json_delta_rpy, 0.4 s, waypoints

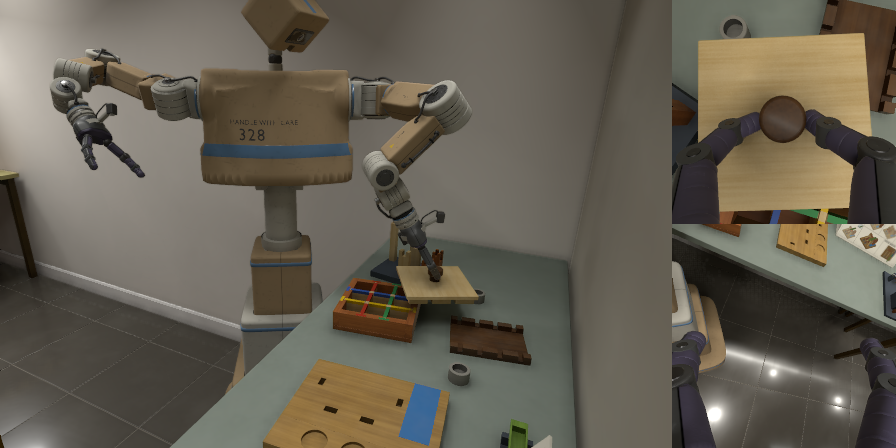R 228 -369 382, 46 58 -67, 89 -33 32, 126, tips 0 -74 146, 0 74 147. L 298 397 129, 3 50 -86, 100 -6 0, 30, tips 0 23 145, 0 -24 146. Base. Camera 1258 63 596, -94 8 -33, 8 100 1

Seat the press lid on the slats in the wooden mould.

{"right": {"position": {"x": -0.1, "y": -0.8, "z": -0.4}}, "left": {"position": {"x": -0.6, "y": -104.0, "z": -2.4}, "rotation": {"roll": -0.3, "pitch": 0.3, "yaw": -13.1}, "grip": 0.12, "thumb": {"thumb_x": 0.0, "thumb_y": -28.4, "thumb_z": -13.2}, "index": {"index_x": 0.0, "index_y": 40.5, "index_z": -21.3}}}
